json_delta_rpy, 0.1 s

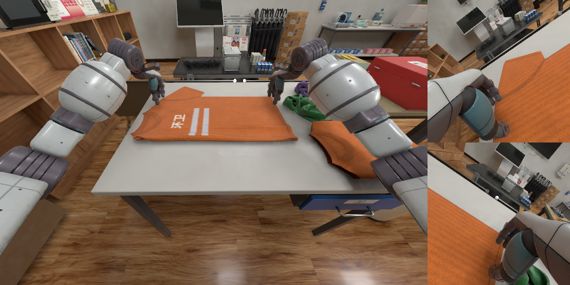R 946 -310 852, 1 0 -100, 100 0 1, 53, tips 21 21 153, 30 95 155, 6 94 155. L 945 283 850, -1 0 -100, -100 1 1, 53, tips 21 -21 154, 30 -95 154, 6 -94 155. Base. Head 0 46. Camera 262 0 1218, 70 0 -72, 0 -100 0

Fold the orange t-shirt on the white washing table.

{"right": {"position": {"x": 0.2, "y": 0.5, "z": -5.6}}, "left": {"position": {"x": 0.4, "y": 0.6, "z": -5.9}, "rotation": {"roll": 0.0, "pitch": -0.3, "yaw": 0.5}, "grip": 0.45}}
